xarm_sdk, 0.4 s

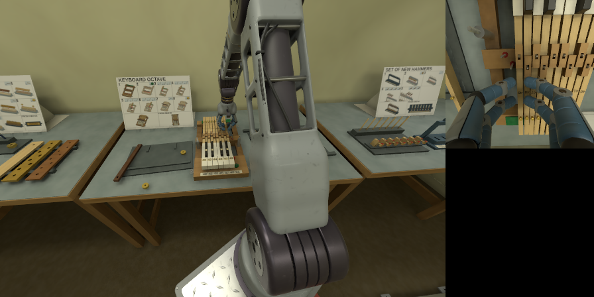R 830 -263 85, 5 -3 -100, 50 87 0, 13, tips 18 -14 145, 18 15 145, -18 14 145, -18 -15 145. Base. Head -35 43. Camera 289 142 542, 60 -42 -68, -58 -82 0
arm.set_servo_cartesian([830.2, -263.1, 85.3, 179.8, 3.2, 150.0])
arm.set_gripper_position(87)
arm.move_thumb(18.4, -13.8, 145.5)
arm.move_index(18.4, 15.0, 145.1)
arm.move_middle(-18.4, 14.4, 144.9)
arm.move_ring(-18.4, -14.6, 144.8)
base.move(0.0, 0.0, 0.0)
head.move(-35.2, 42.5)

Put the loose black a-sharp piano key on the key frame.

arm.set_servo_cartesian([811.0, -268.4, 125.6, 179.8, 2.8, 150.5])
arm.set_gripper_position(113)
arm.move_thumb(18.4, -16.8, 146.5)
arm.move_index(18.4, 15.8, 145.7)
arm.move_middle(-18.4, 16.4, 146.9)
arm.move_ring(-18.4, -16.6, 146.8)
